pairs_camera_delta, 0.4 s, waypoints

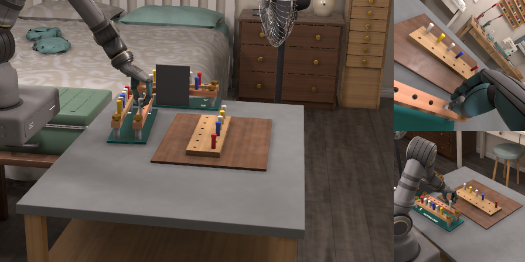R -157 -81 1858, -3 95 30, 90 16 -41, 3, tips 13 31 104, 18 45 105, 3 48 105. Base. Camera 662, 2 -94 -34

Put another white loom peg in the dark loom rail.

position x=-4 y=+15 z=+7 grip=-3 thumb thumb_x=+0 thumb_y=+14 thumb_z=-6 index index_x=-1 index_y=-7 index_z=-3 middle middle_x=+1 middle_y=-7 middle_z=-3 | base forward=+0 left=+0 turn_left=+0.0
